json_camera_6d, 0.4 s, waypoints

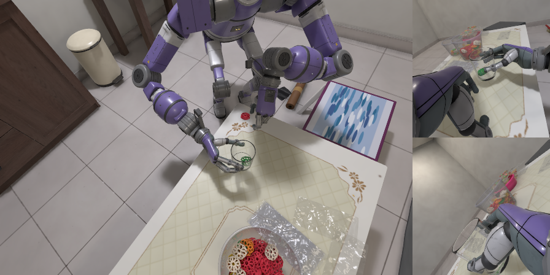R 113 57 683, 99 14 -6, -15 85 -50, 70, tips 15 7 125, 21 94 128, 4 90 126, -12 89 122. L 170 -63 750, -20 51 83, 0 -85 52, 32, tips 15 -15 109, 16 -80 109, 6 -43 74, -10 -40 66. Camera 752, -11 -51 -85
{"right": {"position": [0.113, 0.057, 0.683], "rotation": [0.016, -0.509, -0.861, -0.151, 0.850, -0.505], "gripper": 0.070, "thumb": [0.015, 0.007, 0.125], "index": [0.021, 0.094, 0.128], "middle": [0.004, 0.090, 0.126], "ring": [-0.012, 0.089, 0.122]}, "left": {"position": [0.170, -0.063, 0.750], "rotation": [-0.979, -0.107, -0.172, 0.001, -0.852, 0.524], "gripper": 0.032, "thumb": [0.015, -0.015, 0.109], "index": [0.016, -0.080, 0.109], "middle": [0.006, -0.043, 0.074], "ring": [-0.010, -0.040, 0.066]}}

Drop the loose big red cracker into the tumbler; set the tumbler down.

{"right": {"position": [0.113, 0.057, 0.683], "rotation": [0.016, -0.509, -0.861, -0.151, 0.850, -0.505], "gripper": 0.054, "thumb": [0.016, 0.034, 0.122], "index": [0.021, 0.089, 0.129], "middle": [0.004, 0.074, 0.124], "ring": [-0.012, 0.086, 0.122]}, "left": {"position": [0.198, -0.102, 0.862], "rotation": [-0.968, -0.239, -0.082, 0.170, -0.855, 0.490], "gripper": 0.032, "thumb": [0.015, -0.014, 0.109], "index": [0.015, -0.080, 0.110], "middle": [0.006, -0.043, 0.074], "ring": [-0.010, -0.040, 0.066]}}
